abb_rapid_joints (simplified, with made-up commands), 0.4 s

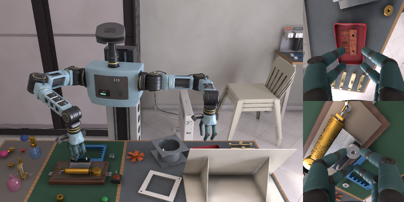R joints 104 22 -110 88 -76 76 12, 497 -65 883, 1 0 -100, -65 -76 0, 22, tips 18 -19 131, 19 19 131, -19 7 127, -19 -7 127. L joints 102 116 -92 111 88 -100 16, 275 551 920, 0 0 -100, -94 -35 0, 31, tips 19 23 131, 19 -24 131, -19 -23 131, -19 23 131. Torso joints 623. Base. Camera 1536 478 1733, -88 -15 -45, -17 99 0
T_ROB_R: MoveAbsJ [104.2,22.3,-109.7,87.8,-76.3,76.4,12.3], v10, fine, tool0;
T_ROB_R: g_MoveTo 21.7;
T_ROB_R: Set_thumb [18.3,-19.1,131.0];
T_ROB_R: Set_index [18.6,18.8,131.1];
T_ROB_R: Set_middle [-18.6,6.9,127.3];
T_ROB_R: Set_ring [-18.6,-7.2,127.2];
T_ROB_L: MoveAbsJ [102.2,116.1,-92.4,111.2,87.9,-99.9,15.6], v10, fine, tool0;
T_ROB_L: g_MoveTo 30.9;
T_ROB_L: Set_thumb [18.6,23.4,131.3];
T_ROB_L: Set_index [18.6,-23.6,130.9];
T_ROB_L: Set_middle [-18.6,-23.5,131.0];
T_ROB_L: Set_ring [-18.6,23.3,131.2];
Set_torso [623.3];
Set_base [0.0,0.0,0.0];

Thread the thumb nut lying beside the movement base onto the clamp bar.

T_ROB_R: MoveAbsJ [105.9,18.3,-113.3,81.6,-71.9,74.7,67.9], v80, fine, tool0;
T_ROB_R: g_MoveTo 7.1;
T_ROB_R: Set_thumb [18.2,-13.4,129.5];
T_ROB_R: Set_index [18.6,10.9,128.6];
T_ROB_R: Set_middle [-18.6,11.1,129.1];
T_ROB_R: Set_ring [-18.6,-11.3,129.0];
T_ROB_L: MoveAbsJ [102.2,116.1,-92.4,111.2,87.9,-100.0,15.6], v10, fine, tool0;
T_ROB_L: g_MoveTo 31.0;
T_ROB_L: Set_thumb [18.6,23.1,131.3];
T_ROB_L: Set_index [18.6,-23.4,131.3];
T_ROB_L: Set_middle [-18.6,-23.4,130.9];
T_ROB_L: Set_ring [-18.6,22.8,131.1];
Set_base [0.1,0.0,0.0];
